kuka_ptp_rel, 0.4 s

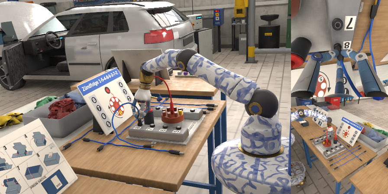R joints 17 60 -22 53 36 68 -101, 662 -228 924, 18 18 -97, 47 85 25, 10, tips 0 -11 145, 10 7 146, -13 9 147. Torso joints 544. Base. Camera -28 1111 1496, 42 -86 -30, -91 -41 -9

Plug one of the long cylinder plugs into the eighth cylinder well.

PTP_REL {A1 -0.09, A2 -1.20, A3 -0.10, A4 0.21, A5 -0.36, A6 0.85, A7 0.32}
GRIP(12.4)
SET_thumb({thumb_x 0.0, thumb_y -24.5, thumb_z 14.7})
SET_index({index_x 29.9, index_y 18.8, index_z 23.8})
SET_middle({middle_x -34.4, middle_y 21.8, middle_z 27.2})
